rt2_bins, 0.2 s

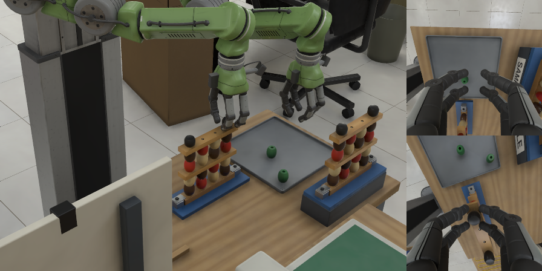R 471 63 190, 0 0 -100, 96 -28 0, 17, tips 19 -16 147, 18 17 147, -18 17 146, -18 -17 146. L 509 293 139, 0 0 -100, 100 1 0, 22, tips 19 19 147, 18 -19 146, -18 -19 147, -18 19 146. Base. Camera 1361 -853 1019, -60 57 -57, 67 74 3

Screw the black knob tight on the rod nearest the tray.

0 129 128 128 129 127 128 242 128 130 128 128 126 128 128 126 128 128 130 128 128 128 128 128 128 128 212 128 128 128 128 128 128 128 128 128 128 128 128 128 128 128
